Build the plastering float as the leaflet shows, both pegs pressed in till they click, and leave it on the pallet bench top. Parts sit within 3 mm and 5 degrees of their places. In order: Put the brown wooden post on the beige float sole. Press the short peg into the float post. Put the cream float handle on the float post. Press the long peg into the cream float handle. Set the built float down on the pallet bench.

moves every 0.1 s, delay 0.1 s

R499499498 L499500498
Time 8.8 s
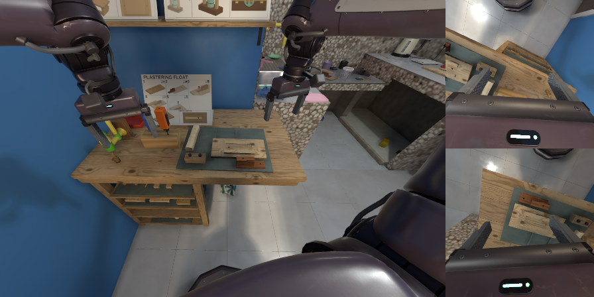C545 R552574367500600500406500465110e584501298 L438570330500600500406500466110e416496256

B502499499
B508496497
B516492495
B523488492
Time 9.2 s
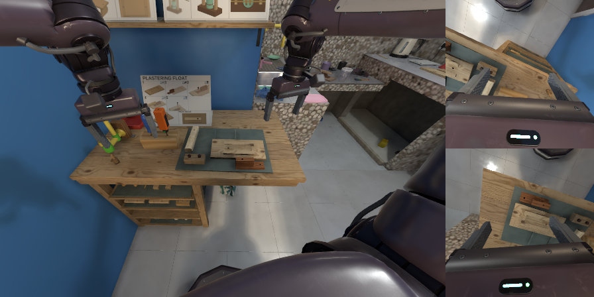C545 R551574368500600500406500465110e584501300 L438570331500600500406500466110e417496258

L501501503 B529484490
B535481488
B540479486
B544477485
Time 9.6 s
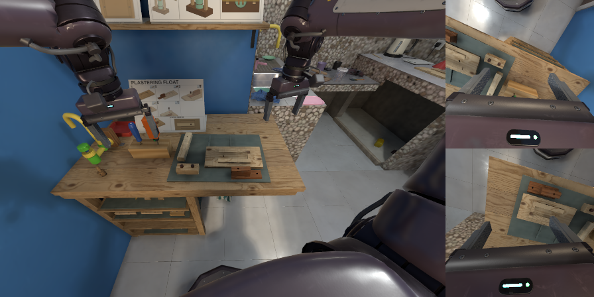C545 R551575367500600500406500465110e584501299 L438570331500600500406500466110e417496256

B546476484
B546476484
B546476484
B545476484
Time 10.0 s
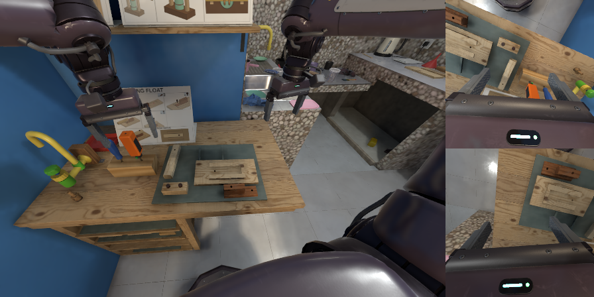C545 R552575367500600500406500465110e584501298 L438570330500600499406500466110e417496256

B542477485
R500499498 B538480487
B533483488
B527486490
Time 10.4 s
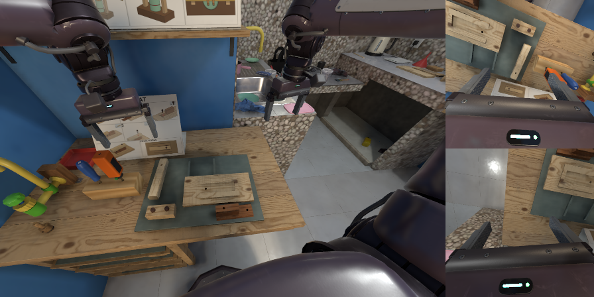C545 R552575367500600500406500465110e584501297 L438570330500600499406500466110e416495255

B520489493
B513493496
B506498498
hold
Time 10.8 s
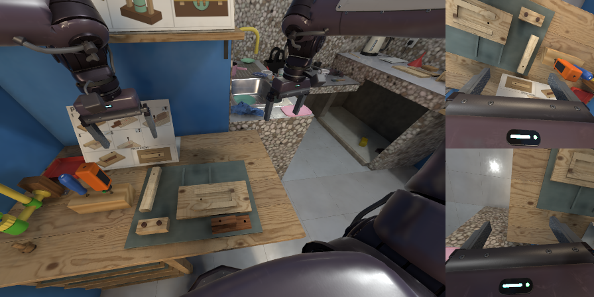C545 R551575366500600500406500465110e584500297 L438570329500600499406499466110e416495254

hold
hold
hold
hold
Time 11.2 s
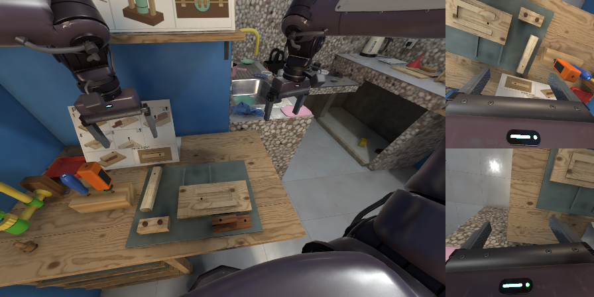C545 R552574367500600500406500465110e584501299 L438570330500600500406500466110e417496256

hold
hold
hold
L500501498500501500500
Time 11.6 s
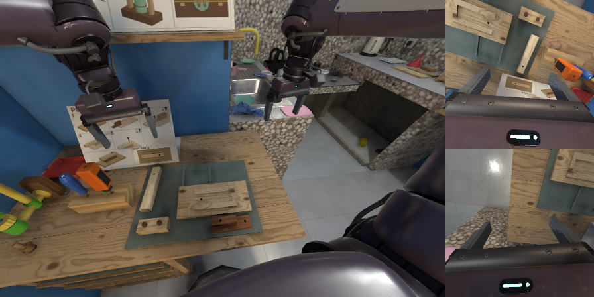C545 R552574367500600500406500465110e584501298 L438570330500600500406500466110e417496256

L506509498499506501500
L517523497498516503500e506508516
R500500499 L531538494496529505500e508515525
L543550489495540506500e512521532
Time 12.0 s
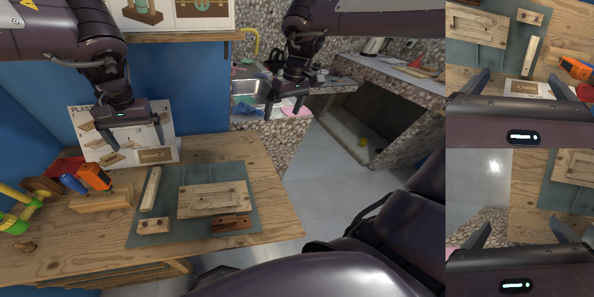C545 R552575367500600500406500465110e584501298 L446580329495600496401495490110e419499262

L554557482495548504500e514527536
L563559474495553501500e515532537
L568555466495556498500e517535535
L570547460497555495500e518537531
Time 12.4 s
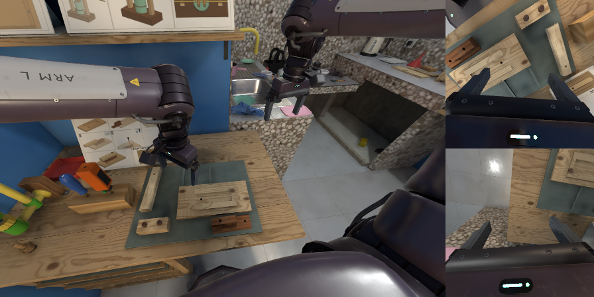C545 R551575367500600500406500465110e584501298 L473606318488599495425494565110e425512277

L566536458499550493500e516536526
L557524460500542492500e514531520
L544514468500531492500e511523513
L527507478500519494500e506516508
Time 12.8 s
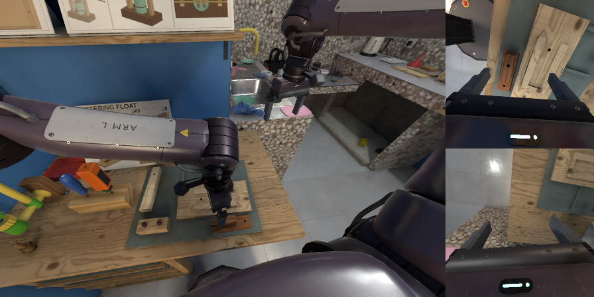C545 R551575367500600500406500465110e584501298 L498618302497600500480500598110e432525286

L511503490500508497500e502509504
L502500497500502499500
L499499499
hold
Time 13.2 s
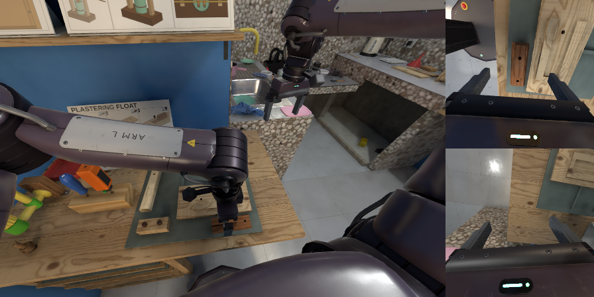C545 R551575367500600500406500465110e584501298 L501619300500600500488500599110e432527287

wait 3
L499499498
hold
L499499498
hold
hold
L498510498500500500460e503499500
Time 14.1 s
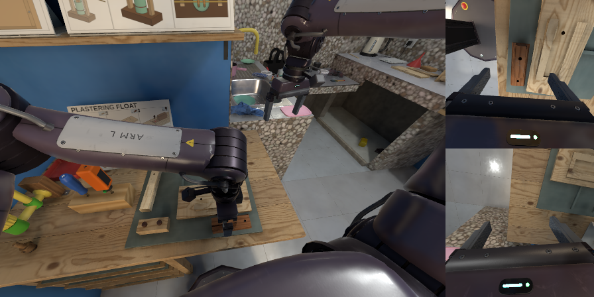C545 R551575367500600500406500465110e584501298 L501619299500600500487500599110e432527287

L498521498501499500460e505500501
L498523499501499500460e506505503
L499520498e504509504
L500512499e502505502
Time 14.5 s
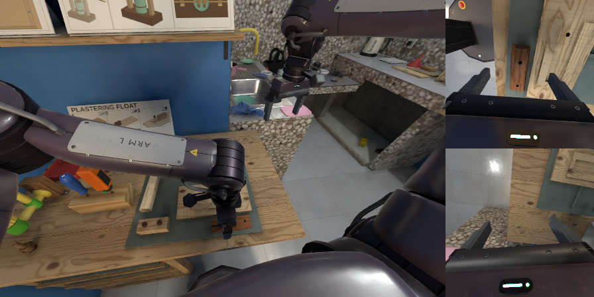C545 R551575367500600500406500465110e584501298 L501627299500600500486500599110e434529288

L499503499500500500460e501502501
L499499499500500500473
hold
hold
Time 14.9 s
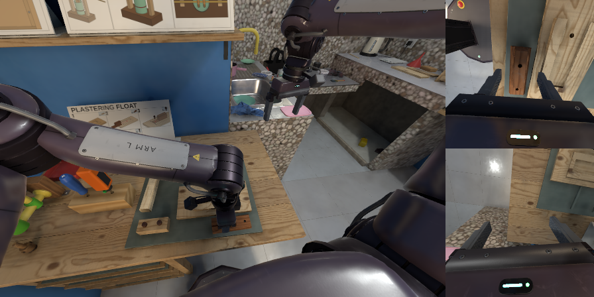C545 R551575367500600500406500465110e584501298 L501629299500600500486500599062e434529288

hold
L500506498
L500512498
L500512499
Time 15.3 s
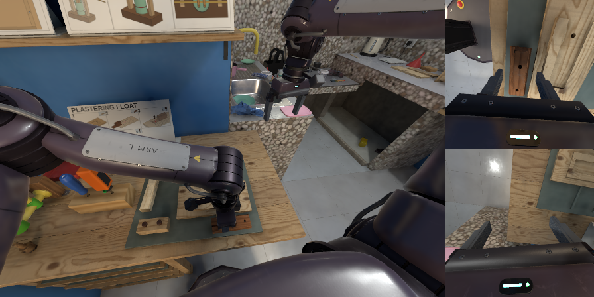C545 R551575367500600500406500465110e584501298 L501632299500600500486500599062e435531289

L500511499
L500514499
L499516499
L499511499
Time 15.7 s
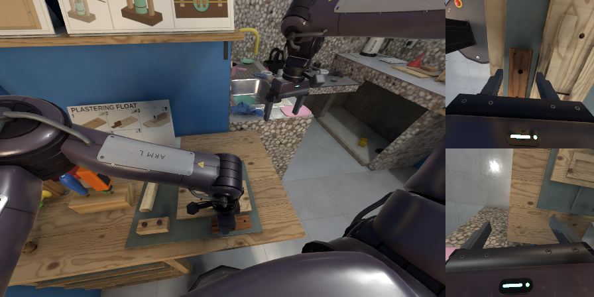C545 R551575367500600500406500465110e584501298 L501638299500600500486500599062e436535290

hold
hold
L500499499500501500460
L500499499500501500460
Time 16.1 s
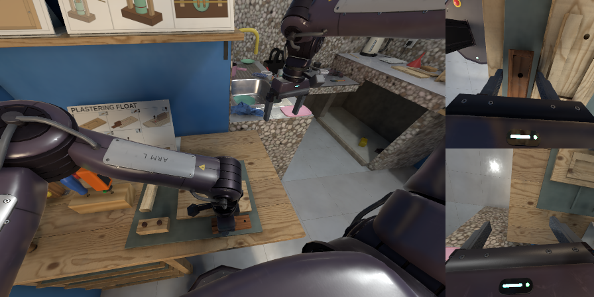C545 R551575367500600500406500465110e584501298 L501639299500600500486500599062e436535290

L499499499500500500460
hold
hold
L500499498500500500460
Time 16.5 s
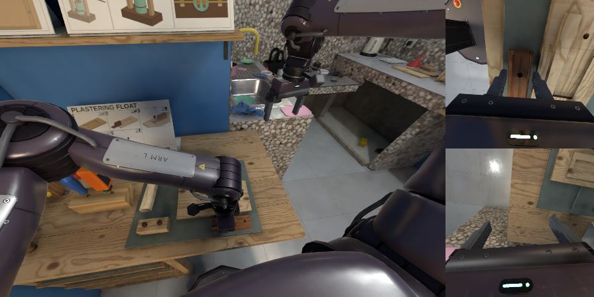C545 R551575367500600500406500465110e584501298 L501639299500600500487500599033e436535290

L500499498500500500467
hold
hold
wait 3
L499484499500501500500
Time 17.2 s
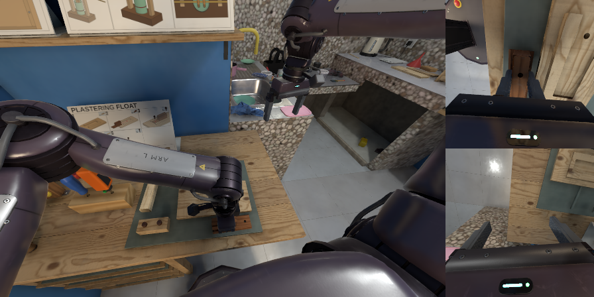C545 R551575367500600500406500465110e584501298 L501639299500600500487500599027e436535290

L497469500500504500500
L491466502500517500500e490474490
L485472505499531500500e489473488
L482482506499538500500e489479489
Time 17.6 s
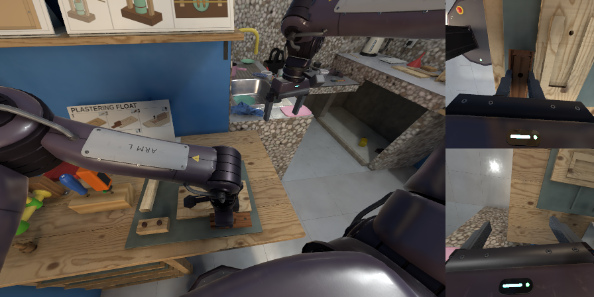C545 R551575367500600500406500465110e584501298 L498627300500600500506500600027e432525286

L481491507499540500500e492484491
L482496507499540500500e495486492
L481498507499540501500e497487492
L481499507500540501500e498487492
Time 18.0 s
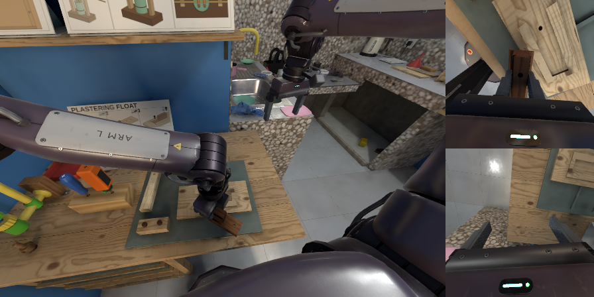C545 R551575367500600500406500465110e584501298 L490624304498600498562503578027e429518282

L481499507500540501500e499487492
L481499507500541501500e500488493
L481499507500541501500e500488492
L481499507500540501500e501488492
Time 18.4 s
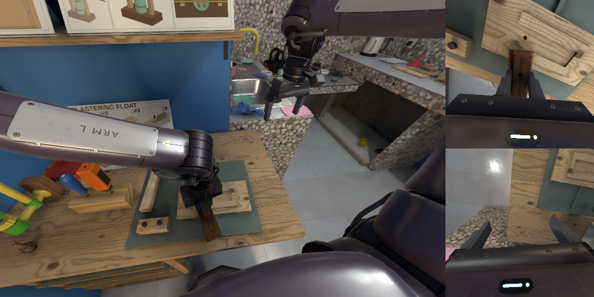C545 R551575367500600500406500465110e584501298 L482624308496600499596504527027e428512278

L481499507500540501500
L482499508500540501500
L481499508501541501500
L481499507501541501500
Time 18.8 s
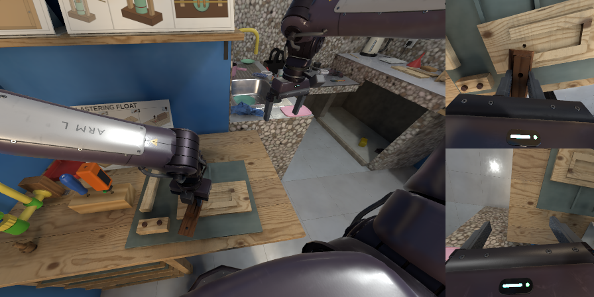C545 R551575367500600500406500465110e584501298 L475624311495600502596506473027e428508275

L482499507501540501500e502489491
L482499508502540501500e502490491
L482500508502541501500e488501496
L482505507501540501500e473515503
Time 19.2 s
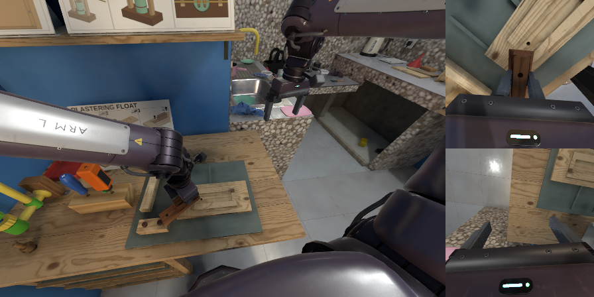C545 R551575367500600500406500465110e584501298 L466624316496600508556509417027e425504271

L483511507501536501500e469524507
L488518505501525500500e477527510
L494521501500513500500e487525512
L499513499500505501500e495515508
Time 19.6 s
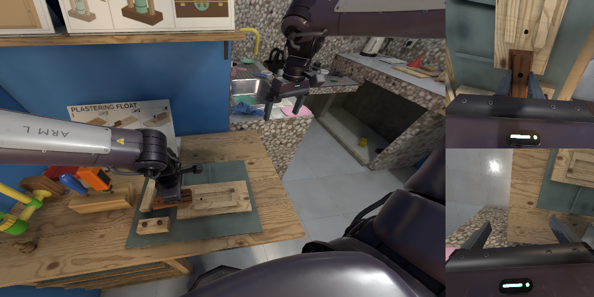C545 R552575367500600500406500465110e585501298 L460630318500600509513509401027e415514274

hold
hold
hold
L502501499
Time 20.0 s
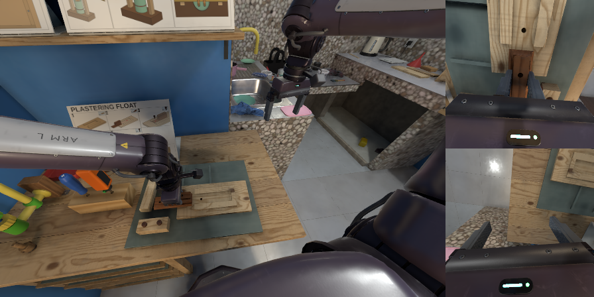C545 R552574367500600500406500465110e584501298 L460632318499600510511510401027e415515275

L505502500501501500500
L507501500
L507500499
L506500499
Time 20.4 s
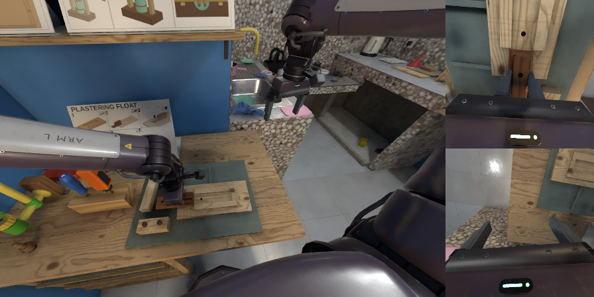C545 R552574367500600500406500465110e584501298 L462633319499599510510510401027e417516276

L506499499
hold
L501499499
hold
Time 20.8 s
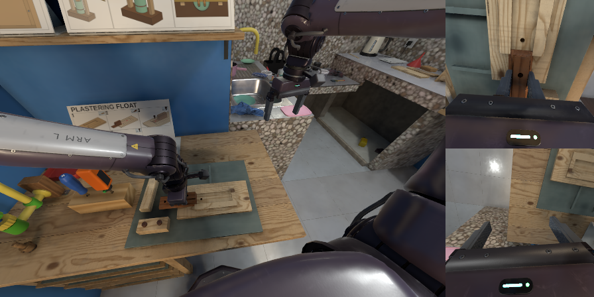C545 R551574367500600500406500465110e584501298 L465633319499599510510510401027e418516277

hold
L511499500
L523499501
L528499502
L529499502
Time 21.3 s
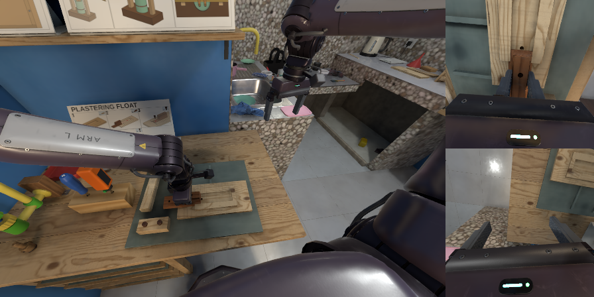C545 R552574367500600500406500465110e584501298 L471633320499599510510510401027e424517280

L530499502
L530499502
L529499502
L529499502
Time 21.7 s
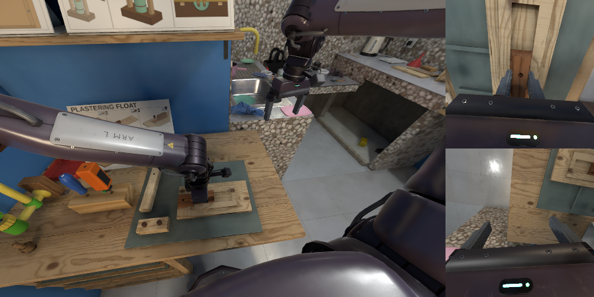C545 R551574367500600500406500465110e584501298 L485633321499599510510510401027e433520284

L528499502
L526499501
L518499500
L509499500
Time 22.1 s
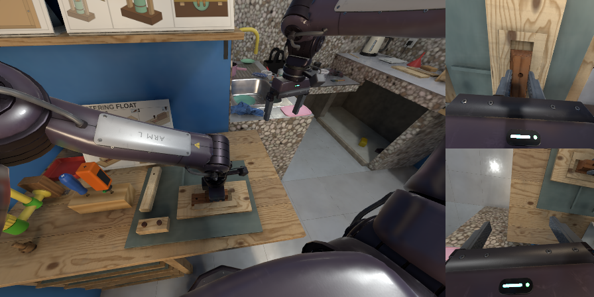C545 R551574367500600500406500465110e584500298 L497633322499599510510510401027e442522286

L505499500
L504499499
hold
L501499499
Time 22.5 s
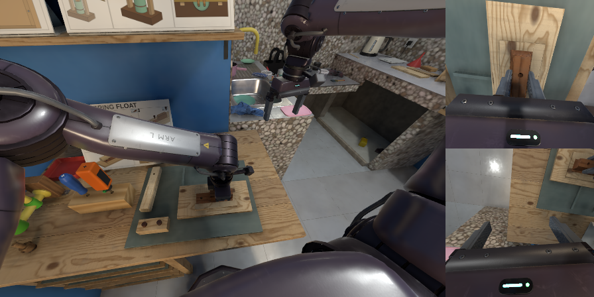C545 R551574367500600500406500465110e584500298 L499633323499599510510510401027e444523286

hold
hold
L499499499500500500517
hold
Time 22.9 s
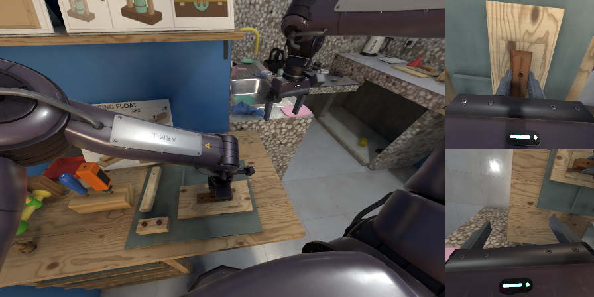C545 R551574367500600500406500465110e584500298 L499633323499599510510510401027e444523286

hold
hold
L499497498
L496485497
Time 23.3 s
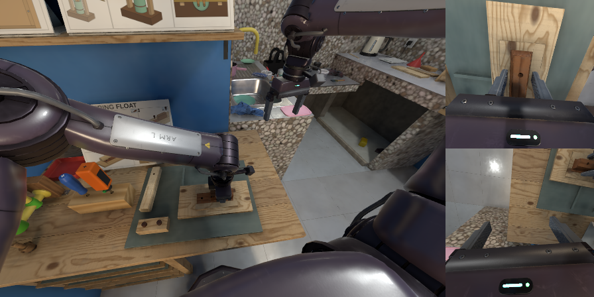C545 R551574367500600500406500465110e584500298 L499633323499599510510510401044e444522286

L489473495e488482491
L472476487499500499500e474480487
L455487480498500499500
L446495478497500500500
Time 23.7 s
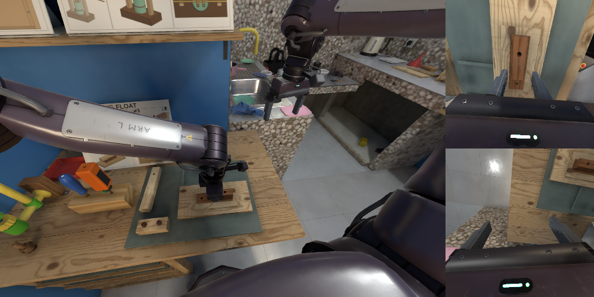C545 R551575367500600500406500465110e583501298 L487624318500600509510509401044e431514280

L444498477497500500500
L445500477497500500500
L447500477497500500500
L446500477498500500500e462495471
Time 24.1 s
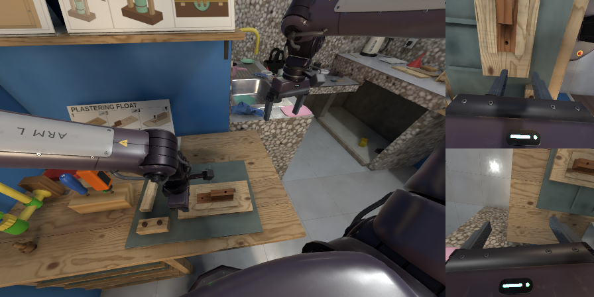C545 R551575367500600500406500465110e584501298 L463624308500600505510505401044e411512270

L446500476498500500500e458502468
L446499476497500500500e450519467
L448501478497500500491e449532466
L459508483e462532474
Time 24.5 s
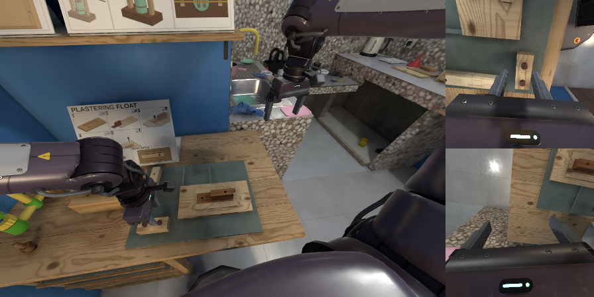C545 R552574367500600500406500465110e584501299 L440624299501600502510501401044e390518254

L474513488499500501500e478525487
L488509495499500501500e491514497
hold
hold
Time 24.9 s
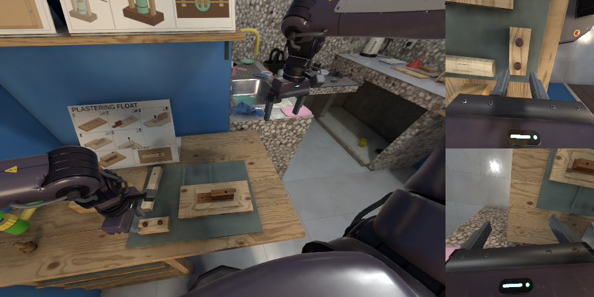C545 R552575367500600500406500465110e585501299 L433628296501600500510500400035e384525250

hold
hold
hold
L502508501
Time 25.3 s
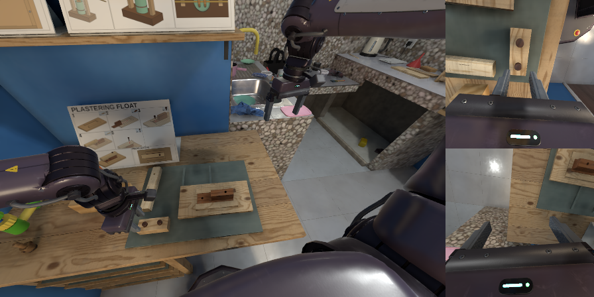C545 R552575367500600500406500465110e584501299 L433628296500600500510500400035e384525250

L503516503
L502519502
L500517500
L500510498
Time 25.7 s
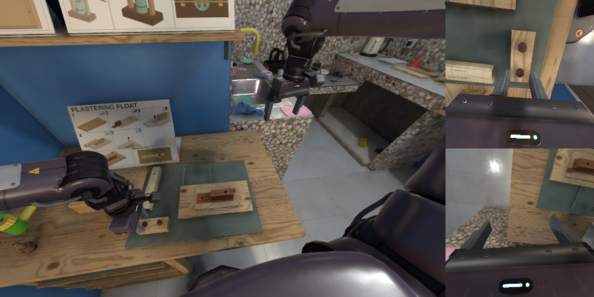C545 R552575367500600500406500465110e584501298 L434636297500600500510500400035e385529254

hold
L500499499
L500499499500500500464
hold
hold
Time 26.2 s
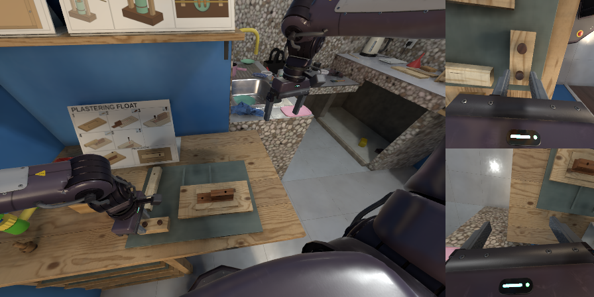C545 R552575367500600500406500465110e584501299 L434636297500600500510500400035e385530255

hold
hold
hold
hold
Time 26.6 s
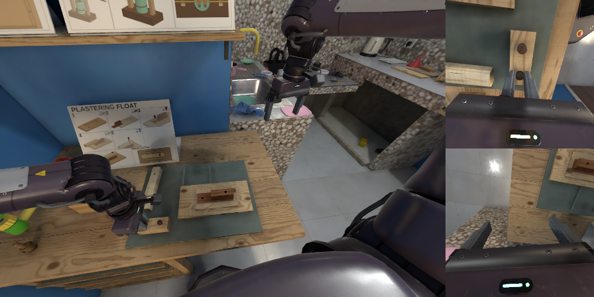C545 R552575367500600500406500465110e584501299 L434636297500600500510500400014e385530255

hold
L500488499
L502478500
L513478506501500500500
L527483513502500500500
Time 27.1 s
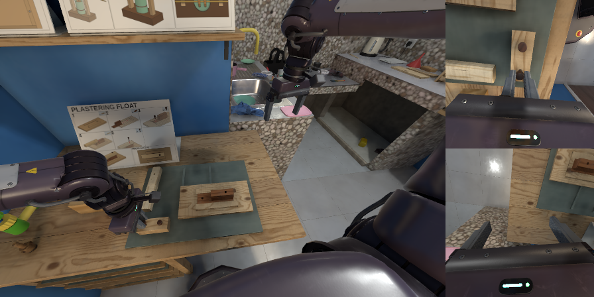C545 R552575367500600500406500465110e585501299 L435630297500600501510501400014e386526254

L541491520502500501500e528492534
L551497526503500500500e538496542
L556499528504500500500
L555499526504500500500
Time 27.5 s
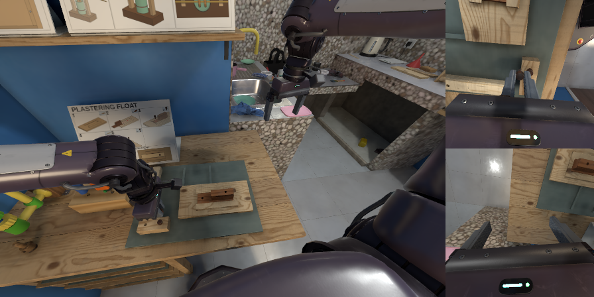C545 R552575367500600500406500465110e584501298 L454627307500600504510504401014e401524271

L553499525504500500500
L549500523503500499500
L535506516503500499500
L519512509
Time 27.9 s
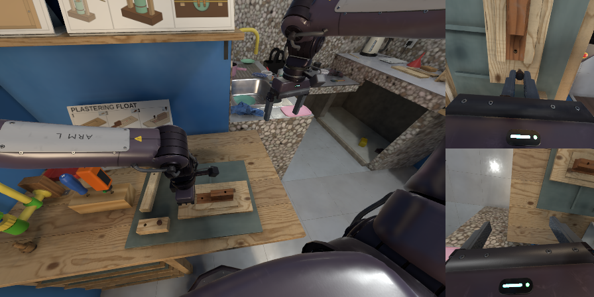C545 R551575367500600500406500465110e584501298 L477628318499600508510508401014e418527283

L507509504
hold
hold
hold
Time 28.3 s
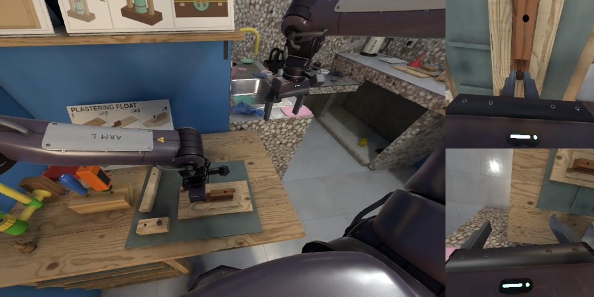C545 R551575367500600500406500465110e584501298 L480631320500600510510510401014e420529284

L500502499
L500505500
L499507500
L499506499501500500500
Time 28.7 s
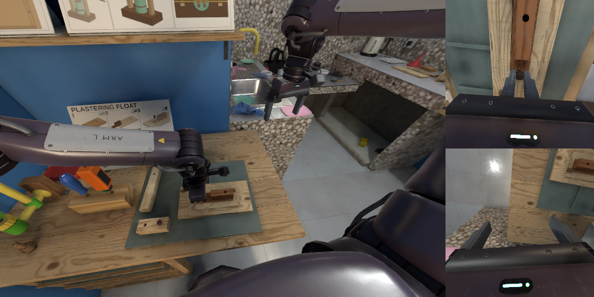C545 R551575367500600500406500465110e584501298 L480632321500600510510510401014e421530285

L500503498
L500501498
hold
hold
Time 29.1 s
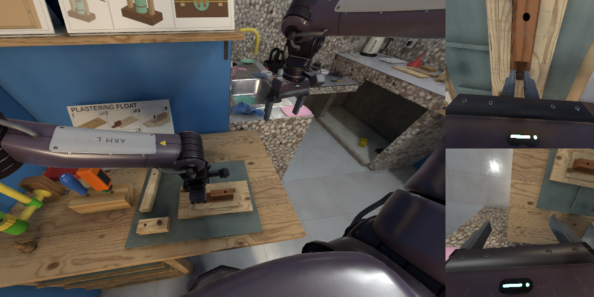C545 R551575367500600500406500465110e584501298 L480634321499599511510511401014e421530285

L500505499
L500509500
L500510500
L500509499
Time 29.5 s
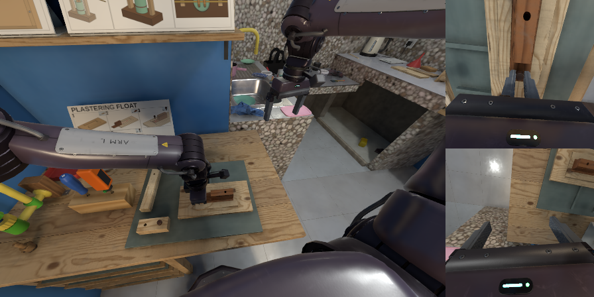C545 R551575367500600500406500465110e584501299 L480636321499599511510511401014e421532286

L500511500
L499512500
L500509499
L499509499
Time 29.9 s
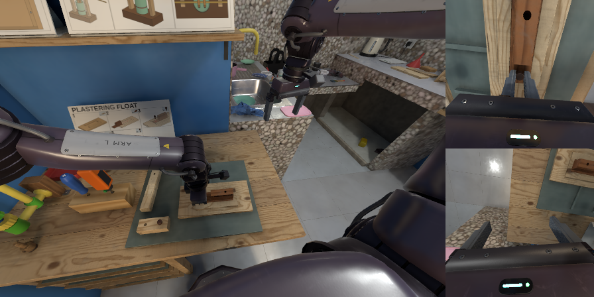C545 R551575367500600500406500465110e584501299 L480637322499599511510511401014e422533287

hold
hold
L500504499500500500517
L500500499
hold
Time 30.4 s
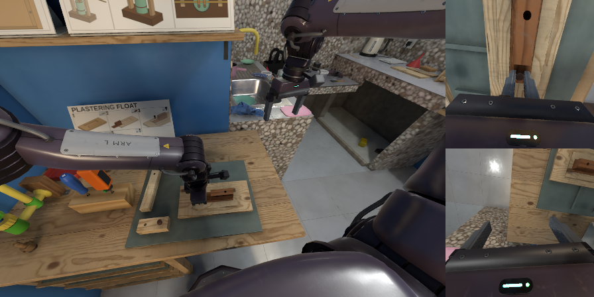C545 R551575367500600500406500465110e584501299 L480637322499599511510511401014e422532286

L499498499501499500540
L494488500500496500540e497491496
L488478502500491500534
L474483507499481499500
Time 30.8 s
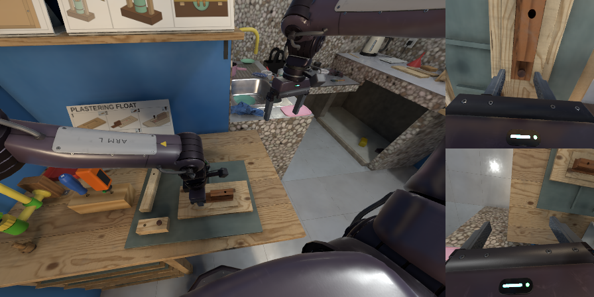C545 R551574367500600500406500465110e584501298 L477632322498599511517511402067e420529284

L461494512498471499500
L454499515497465499500
L452500516497463499500
L452500515498463498500
